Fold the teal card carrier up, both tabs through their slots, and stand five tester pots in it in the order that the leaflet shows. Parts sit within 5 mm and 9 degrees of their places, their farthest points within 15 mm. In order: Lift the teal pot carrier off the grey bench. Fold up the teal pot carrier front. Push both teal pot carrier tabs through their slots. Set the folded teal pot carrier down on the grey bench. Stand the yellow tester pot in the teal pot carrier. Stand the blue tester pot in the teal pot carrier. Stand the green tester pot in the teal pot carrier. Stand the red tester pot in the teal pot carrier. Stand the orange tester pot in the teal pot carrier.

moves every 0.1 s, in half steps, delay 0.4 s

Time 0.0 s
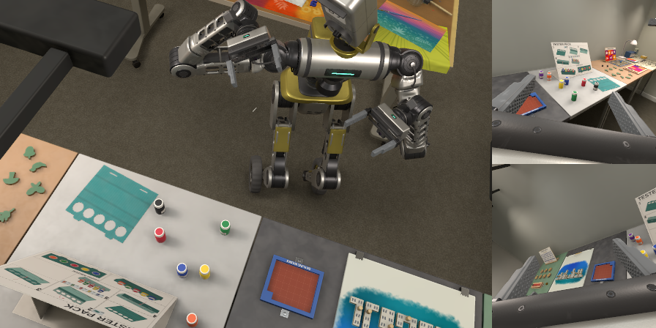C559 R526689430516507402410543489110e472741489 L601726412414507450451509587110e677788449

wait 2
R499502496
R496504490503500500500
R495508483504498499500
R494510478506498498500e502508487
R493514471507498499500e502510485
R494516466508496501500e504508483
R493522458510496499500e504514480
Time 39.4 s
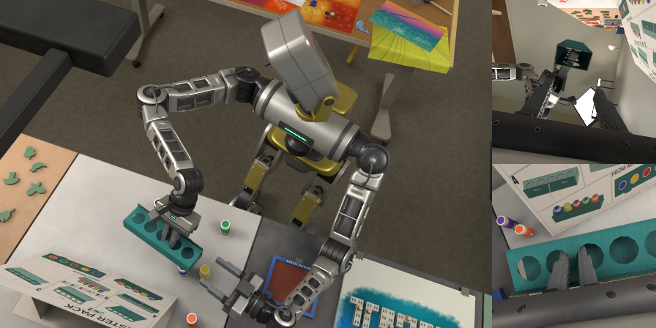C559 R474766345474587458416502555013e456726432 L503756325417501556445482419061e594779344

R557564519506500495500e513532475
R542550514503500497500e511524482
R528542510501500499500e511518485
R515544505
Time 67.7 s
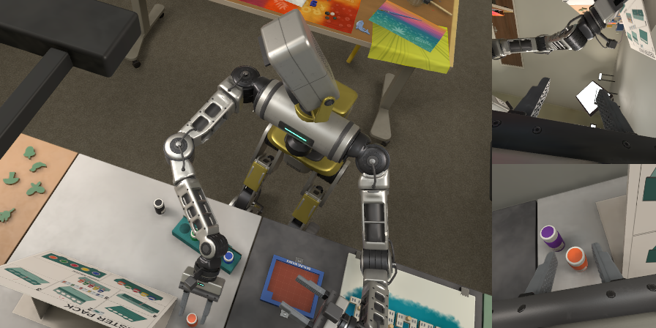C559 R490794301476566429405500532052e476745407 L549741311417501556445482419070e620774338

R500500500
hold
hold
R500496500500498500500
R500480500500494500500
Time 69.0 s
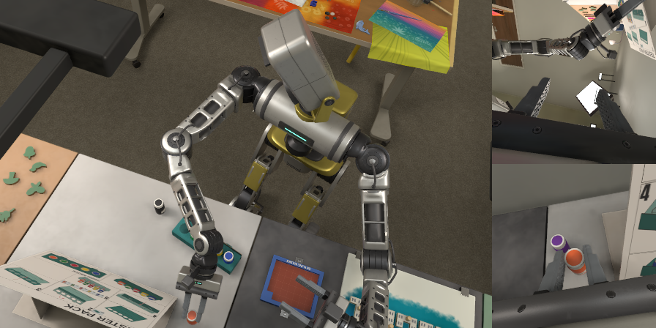C559 R490782301484566426402500521027e474740409 L549741310417501556445482419070e620774338

R485504601501474499500
R485504601500474500500
R485504601500472500500
R484504602501472499500e471494603
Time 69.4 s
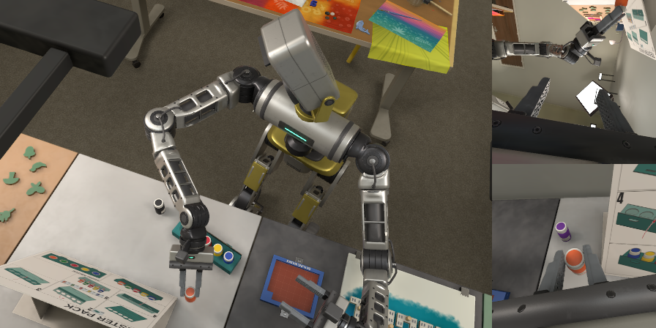C559 R489775316499565424400499501027e460736424 L549741311417501556444482419070e620774338

R484504602501474499500
R485504601501474499500
R486508598501474499500 L500502500
R488514580500478500500
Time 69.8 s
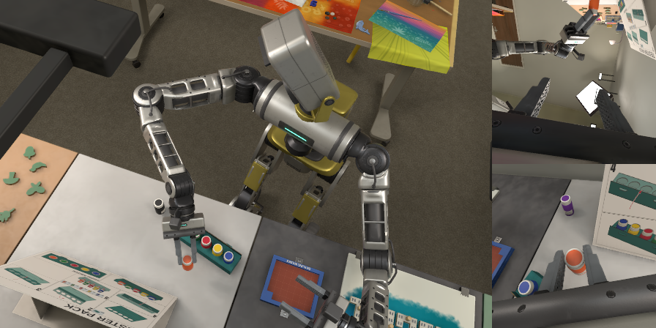C559 R485776338514565426402499481027e450736446 L549741311417501556445482419070e620774338

R492524558500484500500
R495536531
R496540511
R497526503501498501500
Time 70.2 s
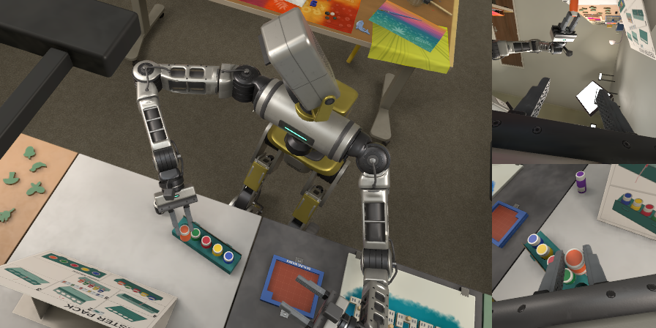C559 R482776360529565430407500462027e448736468 L549741311417501556445482419070e620774338

hold
R500500500
hold
R500502500
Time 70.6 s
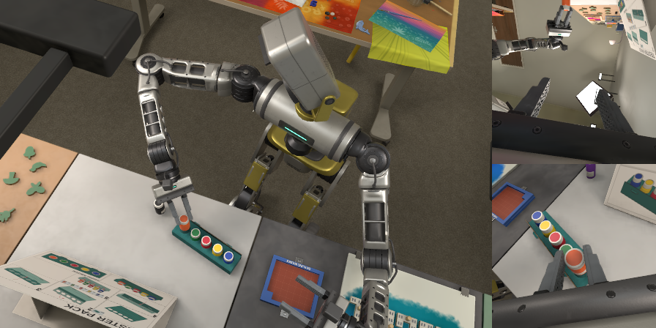C559 R481783368534565432410500456027e449739476 L549741311417501556445482419070e620774338

R500512500
R500524500
R500532500
R500536500
R500536500
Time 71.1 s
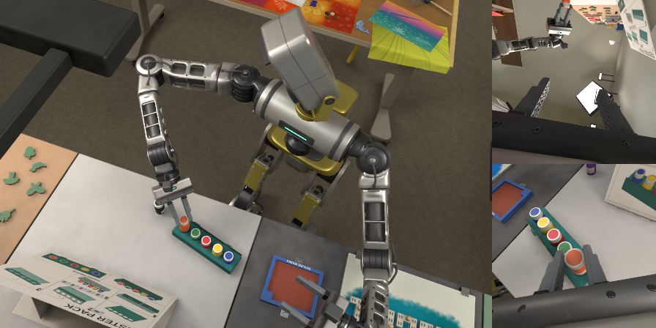C559 R481784368534566433411500455027e449739476 L549741311417501556445482419070e620774338

R500534500
R500520500
R500506500500502500500
hold
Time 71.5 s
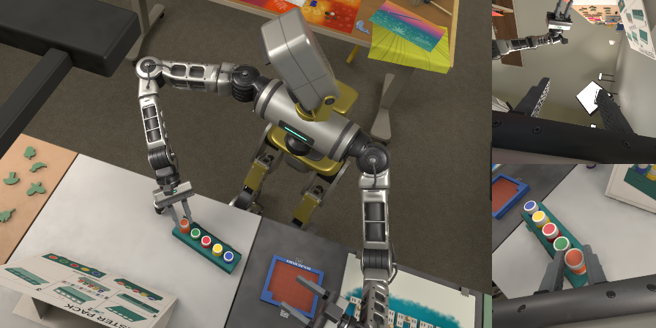C559 R481790368534566433411500455027e449741475 L549741311417501556445482419070e620774338

hold
R499500501500500500510
R499496501
R499482501
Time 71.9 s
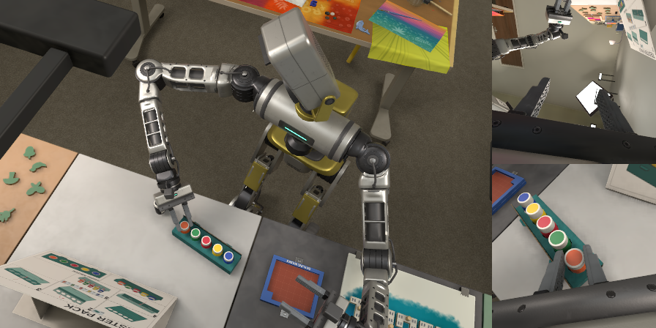C559 R481795368534566432411500455027e449743474 L549741311417501556445482419070e620774338

R500468503
R510462496507498502500
R520466490514496504532
R523466493515496505500e495476470
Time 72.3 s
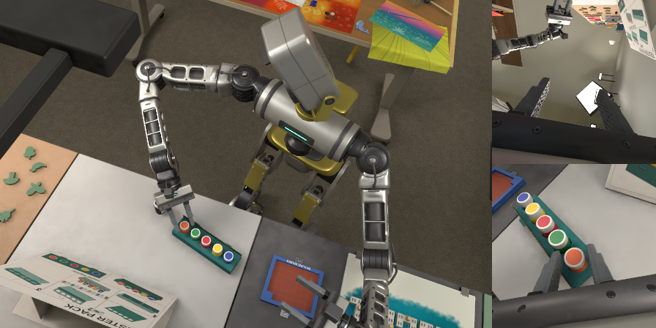C559 R481795368533566432410500456037e449743475 L549741311417501556445482419070e620774338

R521468503512498505500e497474479
R522464510508500503500
R522458518
R514454543493500498500
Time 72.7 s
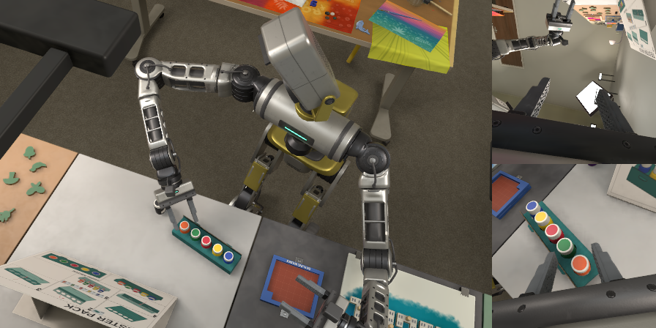C559 R483787368533569436411501454067e448740472 L549741311417501556445482419070e620774338

R506456564483502493500
R502464560483502493500
R502478541489502496500
R503490519495500497500
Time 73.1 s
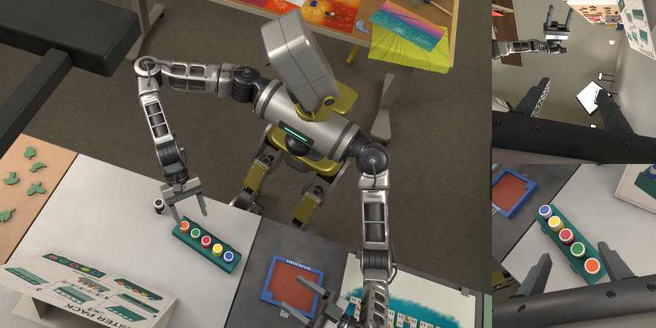C559 R488779370532574441411501454069e448735471 L549741310417501556444482419070e620774338

R501496504499500499500
R500500500
hold
hold
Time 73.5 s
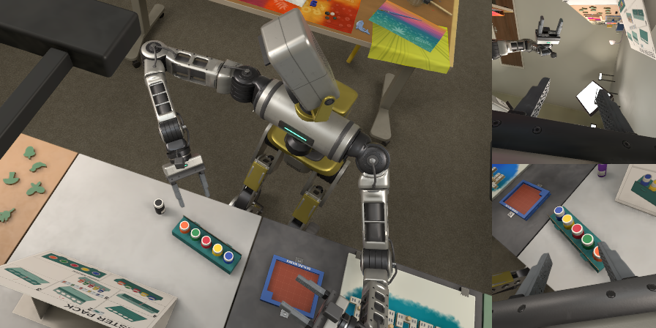C559 R488772381533567434411500455069e451735488 L549741311417501556444482419070e620774338

hold
hold
hold
hold
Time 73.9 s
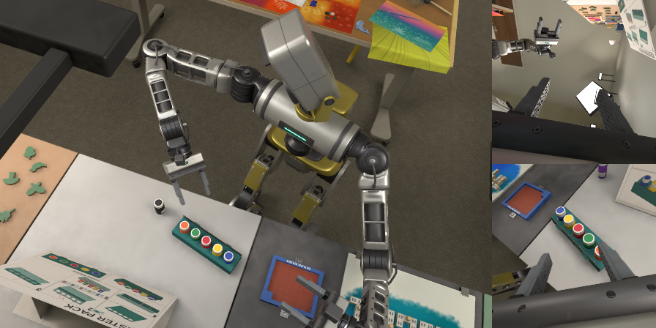C559 R489771382533566433410500455069e452735489 L549741311417501556445482419070e620774338

hold
hold
hold
hold
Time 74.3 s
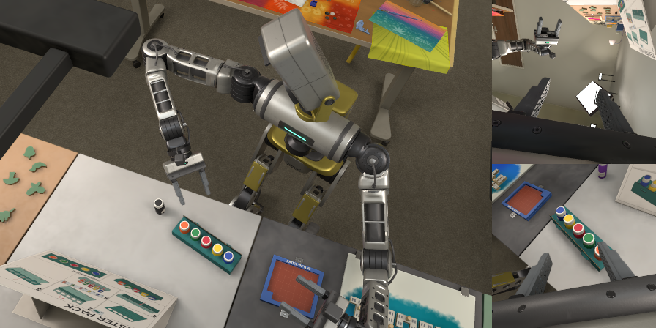C559 R489771382533566433410500455069e452735489 L549741311417501556445482419070e620774338

hold
hold
hold
hold
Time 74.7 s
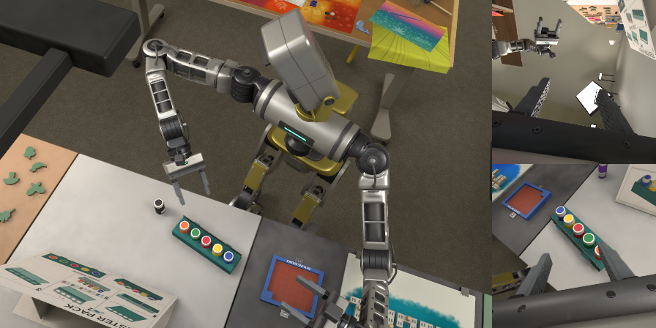C559 R489771382533566433410500455069e452735489 L549741311417501556445482419070e620774338

done
